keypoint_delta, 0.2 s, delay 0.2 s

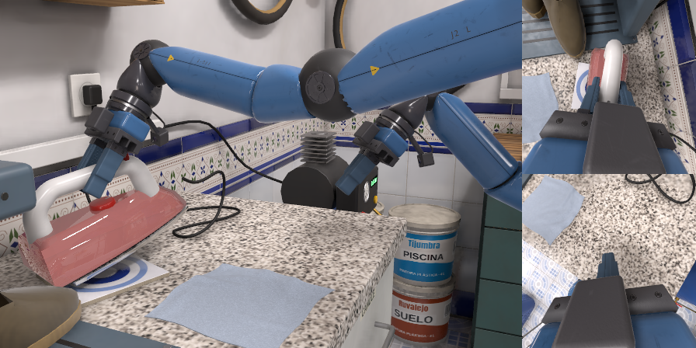R 151 244 930, -65 74 -17, -26 0 97, 0. L -269 202 789, -42 81 -41, -70 0 71, 34. Camera 1208, 0 23 97, 100 1 0

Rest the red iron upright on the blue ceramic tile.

R501500500501500495499500504 L498517495517490467470490515
